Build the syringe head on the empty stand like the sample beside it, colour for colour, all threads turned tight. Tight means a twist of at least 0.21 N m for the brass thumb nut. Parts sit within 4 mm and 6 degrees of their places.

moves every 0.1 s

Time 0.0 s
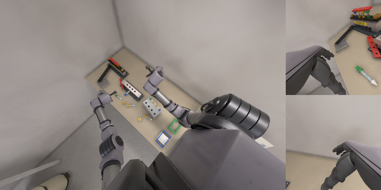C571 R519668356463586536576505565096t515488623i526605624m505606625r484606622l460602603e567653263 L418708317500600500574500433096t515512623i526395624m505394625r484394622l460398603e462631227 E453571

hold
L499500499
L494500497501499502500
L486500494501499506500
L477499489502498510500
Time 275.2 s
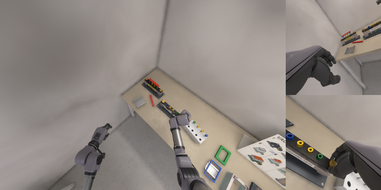C562 R585716312500600500573500568018t514532624i522565625m505566625r488541557l473538553e554654215 L434690278509594533475534409038t515480625i523427625m505427625r489460566l473463559e428640161 E500562

hold
hold
R501500500500503500500
R501500500500506500500
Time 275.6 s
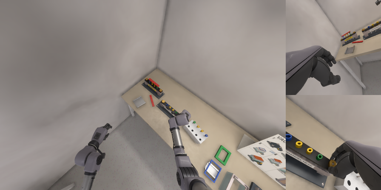C562 R585716312501600500576499565018t514532624i522565625m505566625r488542556l472539551e554654216 L434690278509594533475534409038t515480625i523427625m505427625r489460566l473463559e428640161 E500562

R501500500500508500500
R501499500500509500500
R501500500500509500500
R501500500500509500500
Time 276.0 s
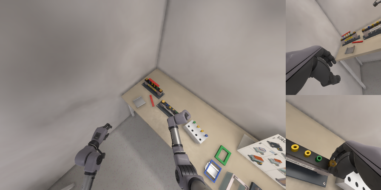C562 R585716312501600500583499555018t514532624i522565625m505566625r488542556l472539551e552654218 L434690278509594533475534409038t515480625i523427625m505427625r489460566l473463559e428640161 E500562

R501499499500509500500t507536482r500501499l500501500
R501500499500508500500
hold
R501499499499502500500
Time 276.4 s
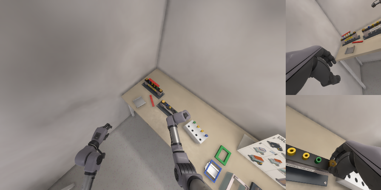C562 R585716312500600501588499548018t514532624i522565625m505566625r488543555l472540551e551654220 L434690278509594533475534409038t515480625i523427625m505427625r489460566l473463559e428640161 E500562

hold
hold
R501500500500504500500
R501500500500509500500
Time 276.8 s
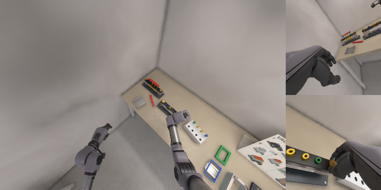C562 R585716312500600500590500544018t514532624i522565625m505566625r488543555l472540551e551654221 L434690278509594533475534409038t515480625i523427625m505427625r489460566l473463559e428640161 E500562

R501500500500511500500
R502500499500511500500
R502500499500511500500
R501500499500510500500
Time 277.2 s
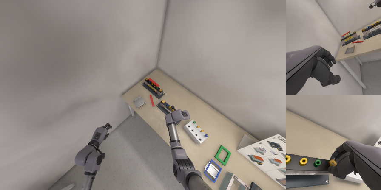C562 R585716313500600500595500530018t514532624i522565625m505566625r488543555l472540551e550653225 L434690278509594533475534409038t515480625i523427625m505427625r489460566l473463559e428640161 E500562

R501500499499507500500
hold
Rt508536482
hold
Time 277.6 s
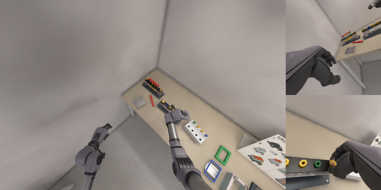C562 R585716313500600500597500526018t514532624i522565625m505566625r488543555l472540551e550652226 L434690278509594533475534409038t515480625i523427625m505427625r489460566l473463559e428640161 E500562

hold
R502500499500504500500
R502499499500508500500
R501499499500509499500
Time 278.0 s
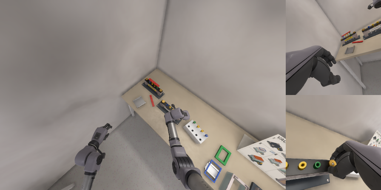C562 R585716313500600500598500519018t515532624i522565625m505566624r488543555l472540551e549652227 L434690278509594533475534409038t515480625i523427625m505427625r489460566l473463559e428640161 E500562

R501500499500509499500
R502500499500510500500
R502499499500510500500
R502499499499506500500
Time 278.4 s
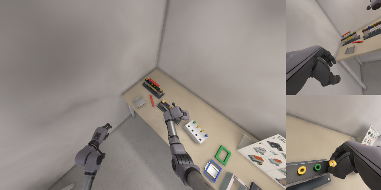C562 R585716313501600501600499507018t515532624i522565625m505566624r488543555l472540551e549651231 L434690278509594533475534409038t515480625i523427625m505427625r489460566l473463559e428640161 E500562

hold
hold
R502500499500504500500
R502500499500508500500
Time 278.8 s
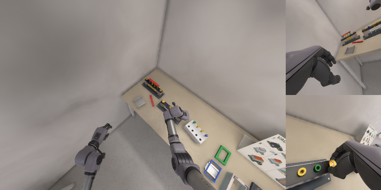C562 R585716313500600500600500503018t514532624i522565625m505566624r488543555l472540551e549651232 L434690278509594533475534409038t515480625i523427625m505427625r489460566l473463559e428640161 E500562

R502500499500510500500
R502500498500510500500
R502499498500509500500
R502500498499509500500
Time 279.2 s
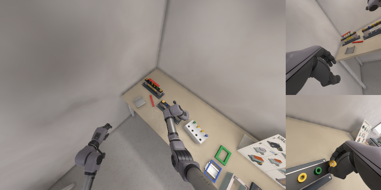C562 R585716313500600501600500491018t513532624i522565625m505566624r488543555l472540551e549650235 L434690278509594533475534409038t515480625i523427625m505427625r489460566l473463559e428640161 E500562

R502500498499506500500
hold
hold
R501500498500504500500t510537482
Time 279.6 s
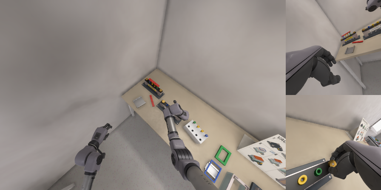C562 R585716313500600500599500487018t513532624i522564625m505566624r488543555l472540551e549649237 L434690278509594533475534409038t515480625i523427625m505427625r489460566l473463559e428640161 E500562

R502500498500507500500
R502500498499508500500
R502500498499508500500
hold
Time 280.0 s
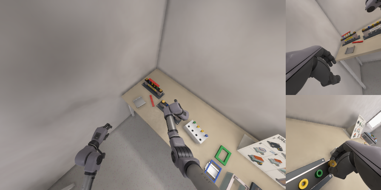C562 R585716313500600500597500477019t513531624i522564625m505566624r488543555l472540551e549648240 L434690278509594533475534409038t515480625i523427625m505427625r489460566l473463559e428640161 E500562

hold
Rt511537482
hold
R501500498500502499500
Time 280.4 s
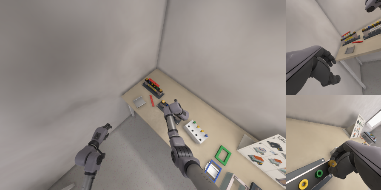C562 R585716313500600500597500477019t514531624i522564625m505566624r488543555l472540551e549648240 L434690278509594533475534409038t515480625i523427625m505427625r489460566l473463559e428640161 E500562

R501500498500504499500
R502500498499507500500
R502500498499508501500
R502500498500508500500
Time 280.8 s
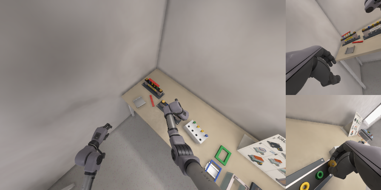C562 R585716313500600500595500470019t513531624i522564625m505566624r488543555l472540551e549647242 L434690278509594533475534409038t515480625i523427625m505427625r489460566l473463559e428640161 E500562

hold
R501500498499503500500t512537481m500483493
hold
hold
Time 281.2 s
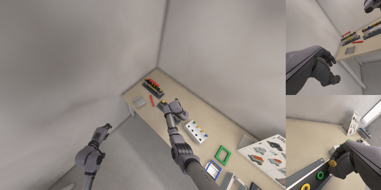C562 R585716313500600500594500467019t514531624i522564625m505566625r488543555l472540551e549646243 L434690278509594533475534409038t515480625i523427625m505427625r489460566l473463559e428640161 E500562

Rt509529488i499485495m500487495
Rt503510497i500495498m500495498
Rt499500500i500501500m500501500
R501500498t500500499
Rt501500500i500501500m500501500
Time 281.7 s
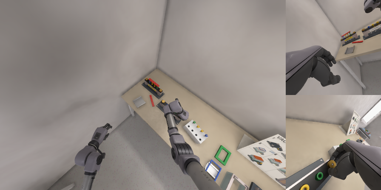C562 R586716313500600500594500466023t513528624i522566625m505567625r488543555l472540551e549646243 L434690278509594533475534409038t515480625i523427625m505427625r489460566l473463559e428640161 E500562

Ri500501500m500501500
Rt501499500i500503500m500503500
Rt501494499i501507500m500507500r500499503l500499502
Rt502492499r500497506l500498505
Rt501494500i500503500m500503500r500498507l501498506
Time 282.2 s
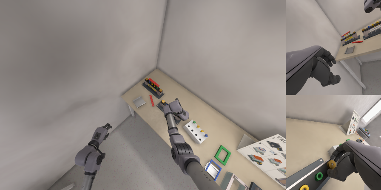C562 R586716312500600500594500466035t514523624i523572625m505573625r488542558l473539553e549646243 L434690278509594533475534409038t515480625i523427625m505427625r489460566l473463559e428640161 E500562

Rt501499500i500499500r500498506l500499505
Rt500501501i500499500m500498500r500500505l500500503
Rr500500503l500500502
hold
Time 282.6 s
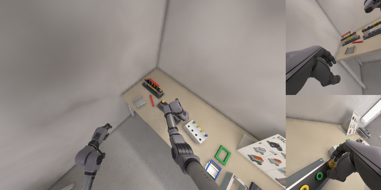C562 R586716312500600500594500466035t515521624i523572625m505572625r489540565l473538559e549646243 L434690278509594533475534409038t515480625i523427625m505427625r489460566l473463559e428640161 E500562

hold
R500500500500478500500
R499500500500459500500t500502500i500499500m500499500
R499501496500466500500t500505500i500496500m500496500
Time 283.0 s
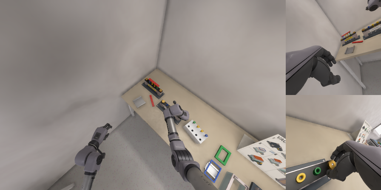C562 R585716312500600499600500500034t515522625i523571625m505571625r489540566l473538559e549650235 L434690278509594533475534409038t515480625i523427625m505427625r489460566l473463559e428640161 E500562

Rt500505500
R500499502501497500500t500505500i500496500m500496500
Rt500505500i500496500m500496500
Rt500505500i500496500m500496500
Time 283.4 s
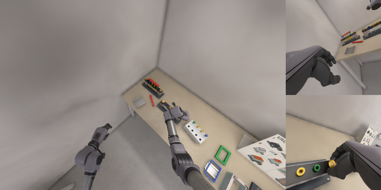C562 R585716312500600500600500506023t515528625i522566625m505566625r489540566l473538559e549651231 L434690278509594533475534409038t515480625i523427625m505427625r489460566l473463559e428640161 E500562

Rt500499500i500501500m500496500
Rt501514496i500494499m500495498r500500499l500500499
Rt503529489i499487496m500488495r500500497l500500497
Rt503532487i499485495m500487494
Rt503527490i499487496m500488495r500500497
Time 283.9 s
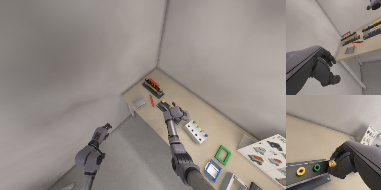C562 R585716312500600500600500506020t515530624i522566625m505564625r489540563l473538556e549651231 L434690278509594533475534409038t515480625i523427625m505427625r489460566l473463559e428640161 E500562

R501500501500504500500t503527490i499486496m500487495r500500497l500500498
R501500501500508500500t503529488i499485495m500486494l500500498
R501500500500509500500r500500497l500500498
R500500500500509500500t504534485i499484494m500485493l500501498
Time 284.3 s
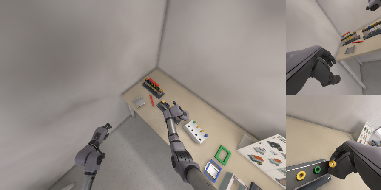C562 R585716312500600500600500496019t514530624i522565625m505564625r489540559l473538554e549650234 L434690278509594533475534409038t515480625i523427625m505427625r489460566l473463559e428640161 E500562

R501500500500510500500t505534485r500501497l500501498
R501500500500510500500t506536484i499483494m500483493l500501498
R501500499499510500500t507536483i499483494m500483492r500501498l500501498
R501500499499509500500t509538481i499482493m500482491r500501499
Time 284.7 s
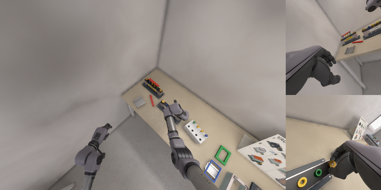C562 R585716313500600500598500482019t511531624i522564625m505565625r488541557l472539552e549649238 L434690278509594533475534409038t515480625i523427625m505427625r489460566l473463559e428640161 E500562

Rr500501499l500501499
R501500498500502500500r500501499
hold
hold
R501500499500504500500
